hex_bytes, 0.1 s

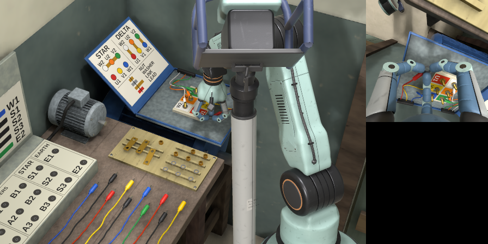R 108 1294 1434, 0 100 -4, -82 2 57, 12, tips 0 -13 133, 13 7 133, -12 6 132. Base. Camera 1344, 1 67 74, 100 -2 0

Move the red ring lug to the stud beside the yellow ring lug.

7B08E27E17FB7F5883FFF8008008008008008007F7807815800800800
